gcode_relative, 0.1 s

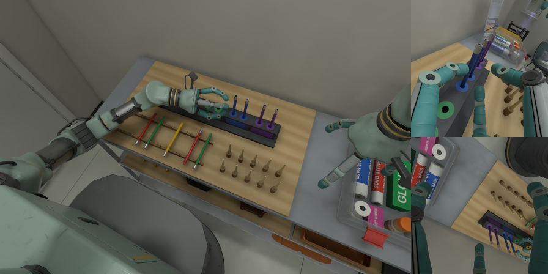R 460 -348 1092, 0 0 -100, -13 99 0, 142, tips 0 -82 147, 71 41 147, -71 41 147. L 578 0 938, 34 -93 -14, -54 -31 78, 39, tips 0 28 147, 24 -13 147, -23 -13 147. Base. Camera 161 -168 1565, 40 24 -89, 45 -89 -4

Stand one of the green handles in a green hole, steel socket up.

T2 G91 G1 X-9.0 Y2.9 Z-0.5 A8.2 B-4.9 C-5.0 S40.2
